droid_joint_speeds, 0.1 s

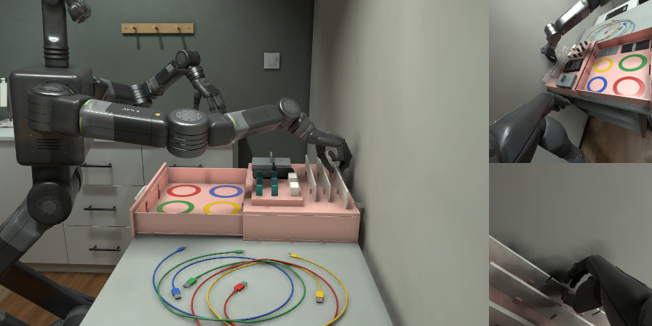R joints 84 19 -74 49 -147 56 -125, 774 -215 937, 27 -8 -96, 92 -26 28, 14, tips 15 33 125, 24 61 125, 6 61 125, -10 40 66, -22 40 60. L joints 64 53 -35 110 87 -87 -8, 457 215 1015, 0 0 -100, -57 82 0, 96, tips 15 12 123, 21 -106 124, 4 -106 125, -13 -107 122, -28 -104 102. Torso joints 259. Base. Camera 263 -1283 1324, 21 93 -31, 98 -22 0

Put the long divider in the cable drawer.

[-0.05, 0.02, -0.02, 0.03, -0.03, -0.04, 0.05, 0.86, 0.000, 0.000, 0.000, 0.000, 0.000, 0.000, 0.000, 0.000, 0.000, 0.000, 0.000, 0.000, 0.000, 0.000, 0.000, 0.00, 0.00, 0.00, 0.00, 0.00, 0.00, 0.00, 0.00, 0.000, 0.000, 0.000, 0.000, 0.000, 0.000, 0.000, 0.000, 0.000, 0.000, 0.000, 0.000, 0.000, 0.000, 0.000, 0.000, 0.000, 0.000, 0.00]
